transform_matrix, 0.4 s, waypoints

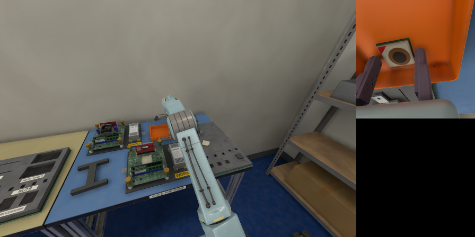R 717 13 4, 0 0 -100, 100 -7 0, 48. Camera 26 160 528, 81 -23 -53, -28 -96 0
matrix: 0.066 0.998 -0.001 0.717 0.998 -0.066 -0.001 0.013 -0.001 -0.001 -1.000 0.004; gripper: 0.048

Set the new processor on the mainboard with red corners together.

matrix: 0.009 1.000 0.000 0.706 1.000 -0.009 -0.001 0.004 -0.001 0.000 -1.000 0.062; gripper: 0.052
